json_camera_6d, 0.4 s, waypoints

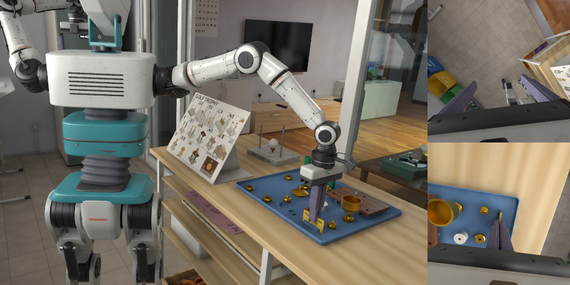R 300 219 1054, -5 95 31, -85 13 -52, 3. L -604 -366 1598, -5 95 32, 100 3 5, 128. Base. Camera 567, 5 -95 -32
{"right": {"position": [0.300, 0.219, 1.054], "rotation": [0.529, 0.291, -0.797, -0.847, 0.128, -0.515], "gripper": 0.003}, "left": {"position": [-0.604, -0.366, 1.598], "rotation": [-0.036, -0.317, 0.948, 0.998, 0.033, 0.049], "gripper": 0.128}, "base": [0.000, 0.000, 0.000]}

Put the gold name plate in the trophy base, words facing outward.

{"right": {"position": [0.298, 0.187, 1.063], "rotation": [0.529, 0.291, -0.797, -0.847, 0.128, -0.515], "gripper": 0.000}, "left": {"position": [-0.604, -0.366, 1.598], "rotation": [-0.036, -0.317, 0.948, 0.998, 0.033, 0.049], "gripper": 0.128}, "base": [0.000, 0.000, 0.000]}
